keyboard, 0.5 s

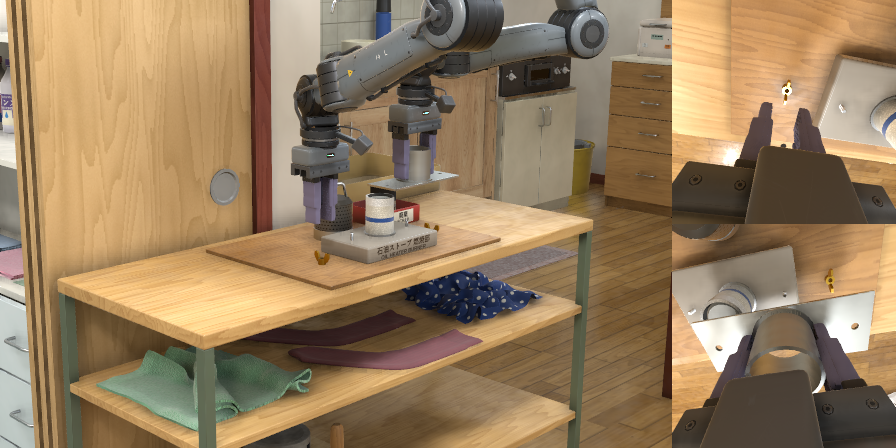R 145 397 2031, 0 100 0, 71 0 71, 60. L -25 449 1890, 0 100 0, 71 0 70, 25. Base. Camera 547, 0 24 97, 100 0 0

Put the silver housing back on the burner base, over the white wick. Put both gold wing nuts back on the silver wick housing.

R> a55 f11 s30 x10 L> x4
